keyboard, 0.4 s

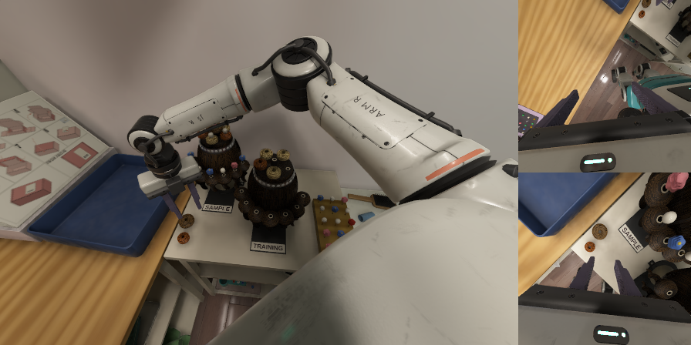R -212 452 296, 1 100 0, 83 0 56, 48. L -333 89 -140, 0 100 0, 83 0 56, 128. Base. Head -34 45. Camera 600, 0 71 71, 100 0 0

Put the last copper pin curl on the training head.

R> a37 f75 s26
